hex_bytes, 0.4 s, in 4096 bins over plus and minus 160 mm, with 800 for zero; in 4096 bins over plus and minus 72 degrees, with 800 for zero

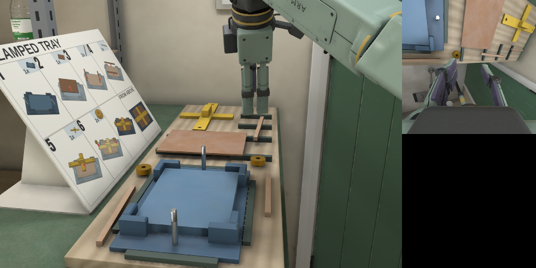R 92 161 671, 8 90 42, 0 -42 91, 52. Base. Camera 326, -1 33 94, 100 2 0

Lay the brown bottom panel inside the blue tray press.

B507CA9386BE7DB894CD6800800800
